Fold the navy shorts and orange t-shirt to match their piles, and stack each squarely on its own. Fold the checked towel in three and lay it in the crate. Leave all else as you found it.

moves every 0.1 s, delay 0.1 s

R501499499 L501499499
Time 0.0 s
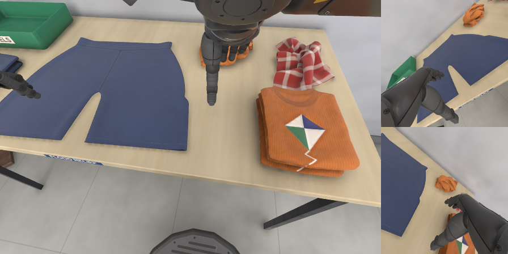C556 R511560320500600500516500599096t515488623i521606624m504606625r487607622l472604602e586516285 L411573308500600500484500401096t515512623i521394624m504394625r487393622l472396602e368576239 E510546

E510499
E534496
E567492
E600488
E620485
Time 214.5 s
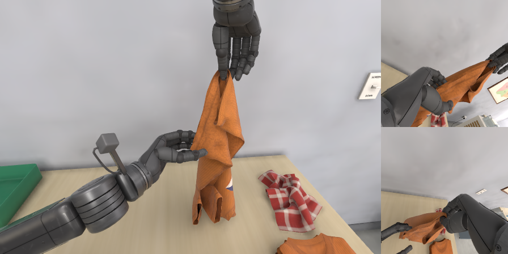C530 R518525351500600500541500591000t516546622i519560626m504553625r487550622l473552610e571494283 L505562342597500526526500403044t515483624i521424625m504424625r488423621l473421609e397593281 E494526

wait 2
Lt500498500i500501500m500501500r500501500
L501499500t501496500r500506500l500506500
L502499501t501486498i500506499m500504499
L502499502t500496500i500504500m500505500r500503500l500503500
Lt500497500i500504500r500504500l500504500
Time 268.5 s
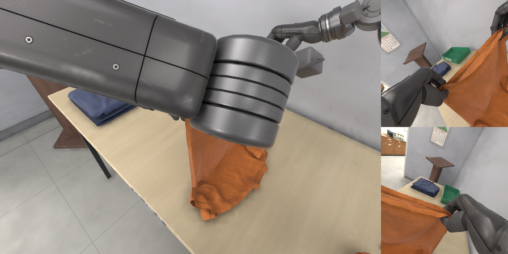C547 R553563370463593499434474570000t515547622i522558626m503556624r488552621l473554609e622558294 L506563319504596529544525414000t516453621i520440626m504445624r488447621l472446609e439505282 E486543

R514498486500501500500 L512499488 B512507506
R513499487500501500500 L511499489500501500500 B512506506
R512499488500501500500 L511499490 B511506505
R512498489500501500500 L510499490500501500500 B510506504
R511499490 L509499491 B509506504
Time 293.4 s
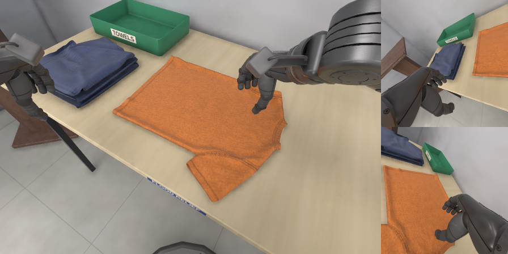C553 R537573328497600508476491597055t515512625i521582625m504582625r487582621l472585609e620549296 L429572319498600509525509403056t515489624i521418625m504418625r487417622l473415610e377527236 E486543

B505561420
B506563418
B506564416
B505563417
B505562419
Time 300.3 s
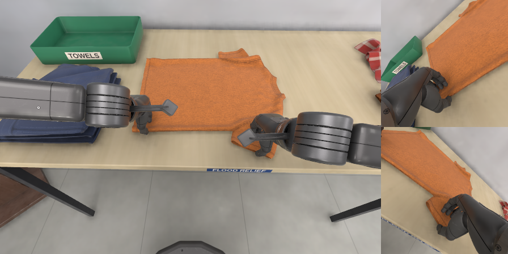C554 R545609316500600500497500600031t515525624i521571625m504572625r487569622l472572609e623564273 L469609332500600501503501400024t515470623i521432625m504431625r487434622l472432609e395539288 E500543

Rt501514497i500492498m500495499r500497500l500497500 Lt501490498i500506499m500503500r500501500l500501500
Rt500504500i500497500m500497500r500497500l500496500 Lt501486496i500507498m500504499l500502500
Rt499498501m500497500r500496500l500495500 Lt501486496i500507498m500504499r500502500
Rt499494502m500498501r500496500 L499501499t501490497i500506499m500504499r500503500l500503500
Rt499496502l500497500 Lt501492498i500506499m500503500
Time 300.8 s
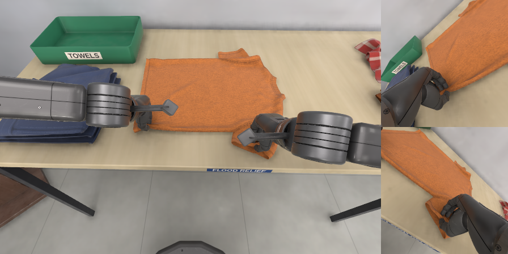C554 R545609317500600500497500600011t516539621i521562624m504566624r487564621l472566610e623564273 L469609332500600501503501400006t516458620i521439623m504435623r487436622l472433609e395539288 E500543

R500499500t500498501m500499500r500497500l500498500 Lm500503500r500502500l500503500
Rt500501500i500498500m500498500l500498500 L499501500t501492497i500507498m500504500r500502500l500503500
R500500501t501508497i500495499m500496499r500498500 Li500508498m500504499r500503500
Rl500499500 L500501500t500493498i500507499m500503500l500502500
R499499500i500497500r500499500l500499500 Lt500495498i499506499r500502500l500502500
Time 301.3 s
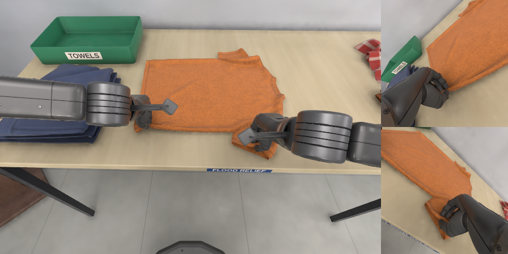C554 R545609317500600500497500600007t516539621i521559623m504562624r487560622l472562609e623564273 L469609333500600501503501400001t517456620i521440623m504439623r487440622l472438609e395539288 E500543

Rt500501500m500499500r500499500l500499500 Lt500496499i499505499r500502500
Rt500498501r500499500l500499500 Lt500498500i500503499r500502500l500502500
Rt500500501i500499500m500499500r500499500l500498500 L499501499m500501500r500502500
R500499500t500505499i500497499m500497500r500498500 Ll500502500
Rt501508498i500495499 L499501499t500495498i500504499m500502500
R500499500t501514494i499492497m500495498r500498500l500498500 L499501500t501488495i499508498m500504499r500501500
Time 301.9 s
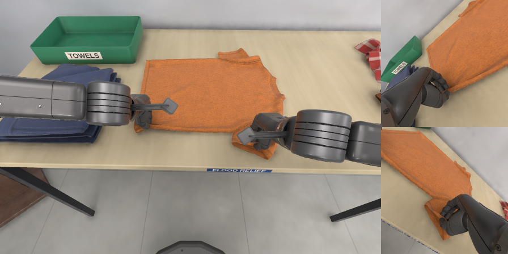C554 R545609317500600500497500600001t516543621i521557624m504560624r487558622l472560609e623564274 L469609333500600501503501400001t517457621i521441624m504441624r487443622l472441609e395539288 E500543

Rt502516493i499490496m500495498r500498500 Lt501484493i499510497m500505499
R499499501t502517492i499488496m500495499l501498500 Lt502481491i499512496m500505498
Rt503517492 L499501500t502480490i500513495m501505498r500501500l501501500
R499499501t503518491i500486495m501496499r500498500l500498500 Lt502479490m501506498r500502500l501502500
Rt503519491i500485494m501495498r500498500l500498500 Li500514495
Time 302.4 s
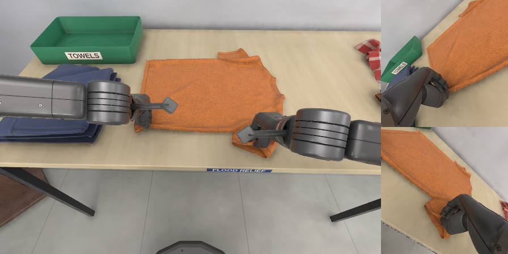C554 R545609318500600500497500600000t516546621i521558624m504555623r487556622l473558609e623564274 L469609334500600501503501400000t517456621i521442624m504443624r487444622l472442609e395539288 E500543

R500500500r500498500l500498500 L500501500i499514495l500501500
Rr500498500l500498500 Lr500501500l500501500
Rm500494498 Lt502478489i498515494m500506497
Rt502518491 Lr500501500l500501500
Ri497484494 Lt502478489
Rt502519491r500499500l500499500 Lm500506498
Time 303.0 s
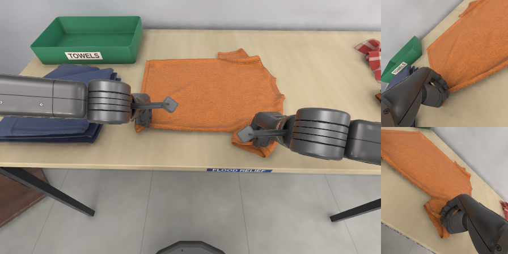C554 R545609318500600500497500600000t517547621i523557625m504554624r487553622l472555609e623564274 L469609334500600501503501400000t516456622i520442624m504444624r487446622l473444609e395540289 E500543

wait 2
Rt503520490i500483494m500494498r500499500
R500499499i500483493l500499500 Ll500501500
R500495499 L498500499
R500490500t503521489i497483493m501493497r500499500 L498497499
R500483502l500499500 L498494500i500516494
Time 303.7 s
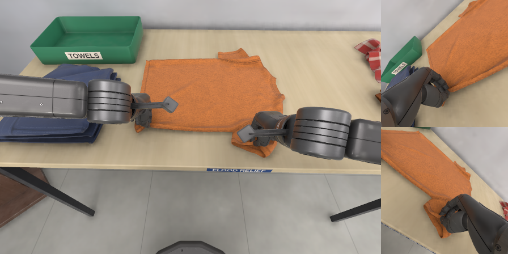C554 R545609318500600500497500600000t516547621i523557625m504554624r487551622l472553610e623564274 L469609334500600500503500400000t516456622i520442624m504444624r487446622l472445609e395539288 E500543

R500478504 L498491501t502478489
R500476506t503521489i500482493 L499489502r500501500e499492498
R500477507 L499489503e502491499
R500478509 L500490504t502478489m501506497
R500479511i499481492r500499500 L499491504
